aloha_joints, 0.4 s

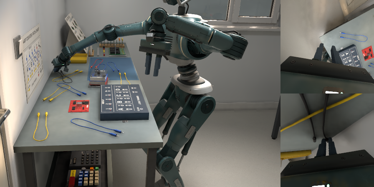R joints 79 38 -120 34 -115 48 88, 629 -591 25, 30 -63 -72, 91 42 1, 10. L joints 142 82 -120 111 -85 104 -118, 381 431 294, 14 10 -99, 57 -82 -1, 26. Torso joints 383. Base. Camera 835 1423 628, -36 -86 -36, -93 37 4
[2.484, 1.424, -2.091, 1.933, -1.476, 1.813, -2.057, 0.24, 1.383, 0.657, -2.086, 0.591, -2.000, 0.846, 1.536, 0.09, 0.383, 0.000, 0.000, 0.000]

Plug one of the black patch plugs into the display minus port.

[2.485, 1.425, -2.091, 1.935, -1.476, 1.814, -2.057, 0.24, 1.618, 0.878, -2.138, 1.155, -2.145, 0.976, 1.639, 0.00, 0.383, 0.000, 0.000, 0.000]
